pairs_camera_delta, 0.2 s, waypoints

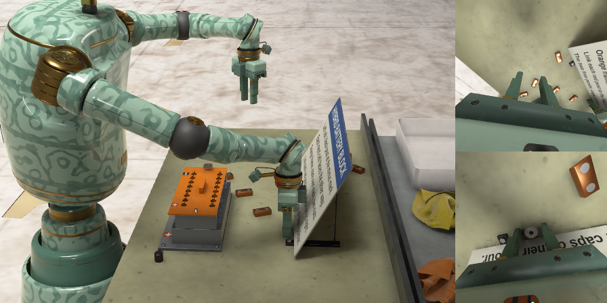R 150 192 1800, 1 92 39, 8 -39 92, 42. L 64 -160 2136, 2 93 37, 59 29 -76, 35. Base. Camera 875, -2 -93 -38

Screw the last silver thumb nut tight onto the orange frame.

R: position x=+0 y=+0 z=+0 grip=-34 | L: position x=+0 y=+0 z=+0 | base forward=+0 left=+0 turn_left=+0.0
